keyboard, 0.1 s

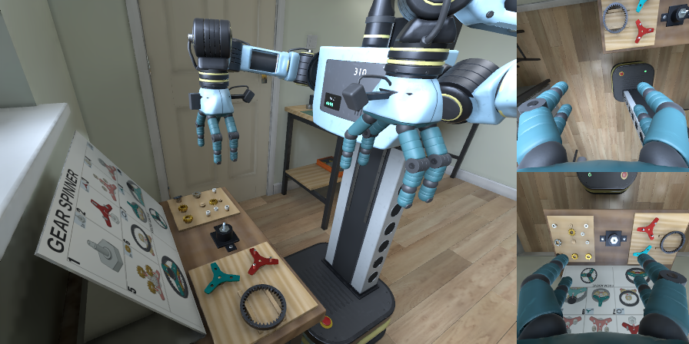R -91 212 529, -2 100 -1, 49 0 -87, 94, tips 19 -55 131, 19 55 132, -19 55 132, -19 -55 132. L 182 159 312, 0 100 0, -37 0 93, 94, tips 19 55 131, 19 -55 131, -19 -55 131, -19 55 131. Base. Camera 449, 1 46 89, 100 -3 0

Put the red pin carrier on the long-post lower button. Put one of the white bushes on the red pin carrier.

R> a6 f15 w2 j1 x19 thumb 0 3 0 index 0 -5 1 middle 0 -5 1 ring 0 5 1 L> a9 f13 w5 e7 x20 thumb 0 -3 -1 index 0 3 0 middle 0 3 0 ring 0 -3 0
